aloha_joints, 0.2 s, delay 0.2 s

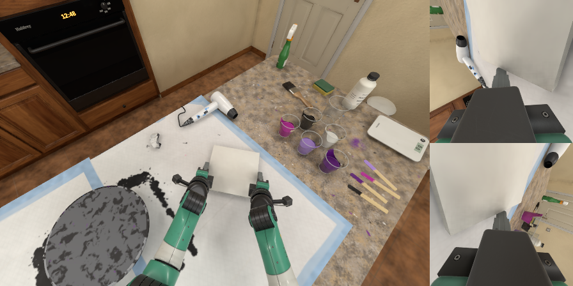R joints -10 20 70 -29 -43 -56, 551 -181 933, 77 -20 -61, 60 -9 79, 0. L joints -19 35 43 -18 -28 -72, 595 34 935, 79 -12 -61, -59 16 -79, 0. Torso joints 393. Base. Head 0 57. Camera 269 0 1616, 54 0 -84, 0 -100 0
[-0.327, 0.618, 0.757, -0.307, -0.483, -1.257, 0.00, -0.181, 0.350, 1.215, -0.508, -0.759, -0.976, 0.00, 0.393, 0.000, 0.000, 0.000, 0.000, 1.001]

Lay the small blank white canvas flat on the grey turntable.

[-0.332, 0.608, 0.810, -0.261, -0.517, -1.298, 0.00, -0.185, 0.347, 1.256, -0.473, -0.781, -1.011, 0.00, 0.393, 0.000, 0.000, 0.000, -0.001, 1.001]
